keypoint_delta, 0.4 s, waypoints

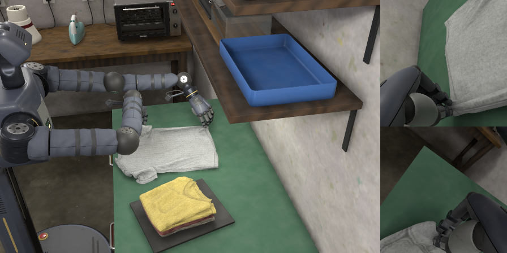R -266 1004 1488, 0 100 -4, -5 4 100, 2, tips 15 35 125, 19 52 126, 4 51 126, -12 47 122, -28 49 109. L 46 1018 1515, 30 95 7, -45 8 89, 0, tips 14 -40 125, 20 -53 126, 4 -47 125, -13 -47 122, -28 -49 109. Base. Camera 1856, -1 56 83, 100 2 0

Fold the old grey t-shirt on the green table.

R500498499499499501500499492t503524491i501486495m501493496r500501500l500501500 L501498499497501503501500495t503476490i500516494m501505497r500500500l500499500 B500500500
